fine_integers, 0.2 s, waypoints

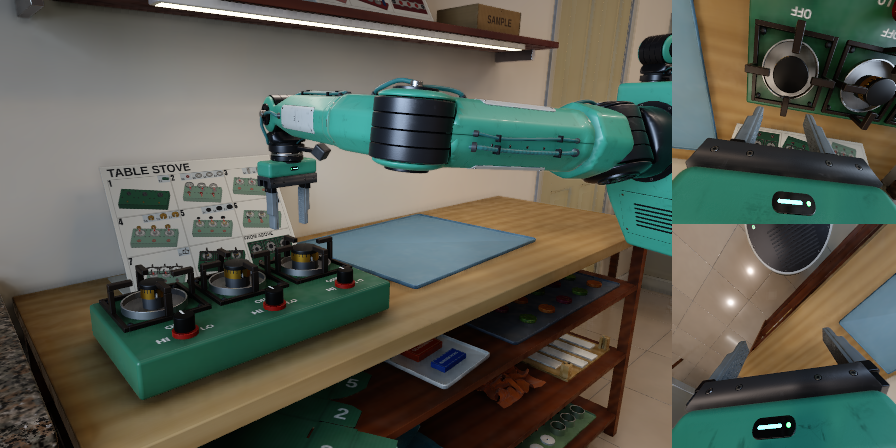R 342 -197 295, 0 0 -100, 28 96 -1, 110. L 394 712 150, 0 -1 -100, -32 95 -1, 60. Base. Camera -522 961 381, 91 -35 -24, -36 -93 0
34161,-19735,29518,-4481,-31073,79,11000,39427,71199,15036,5157,-30977,195,5979,0,0,0

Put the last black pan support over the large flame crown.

34155,-19739,29527,-4482,-31077,58,11000,36610,70195,19081,5158,-30962,183,5979,6,-6,-4
